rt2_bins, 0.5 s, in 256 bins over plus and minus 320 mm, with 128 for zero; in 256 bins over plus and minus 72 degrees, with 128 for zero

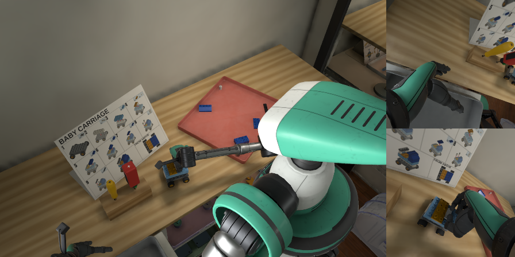R 466 51 84, 0 0 -100, 90 -43 1, 3, tips 18 33 105, 19 59 107, 6 43 74, -10 40 66, -21 39 59. L 382 479 150, -20 -74 -64, -77 -29 57, 96, tips 15 12 123, 21 -106 124, 4 -106 125, -13 -107 122, -28 -104 102. Base. Camera -112 535 1225, 45 -45 -77, -71 -70 0

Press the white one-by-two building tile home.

0 128 128 122 128 128 128 244 128 128 128 128 129 128 128 128 128 128 128 128 128 128 128 128 128 128 128 128 128 0 128 128 128 128 128 128 128 128 128 128 128 128 128 128 128 128 128 128
